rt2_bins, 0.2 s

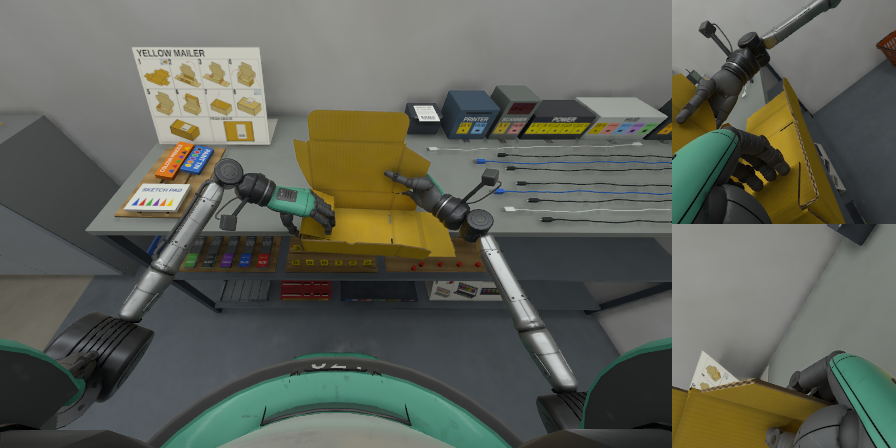R 528 -133 992, 26 96 14, 94 -22 -25, 0, tips 17 41 124, 22 53 121, 1 57 127, -14 61 123, -27 67 110. L 414 57 909, -2 -26 -96, 3 96 -26, 64, tips 15 -8 124, 21 -84 125, 4 -88 125, -13 -85 122, -27 -85 109. Base. Head 0 50. Camera 100 0 1360, 60 0 -80, 0 -100 0

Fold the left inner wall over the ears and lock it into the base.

0 128 128 128 128 128 128 255 128 128 128 128 128 128 128 128 128 128 128 128 128 128 128 129 129 119 137 127 126 93 128 124 128 128 124 128 128 128 128 128 131 128 128 132 128 128 128 128 128 128
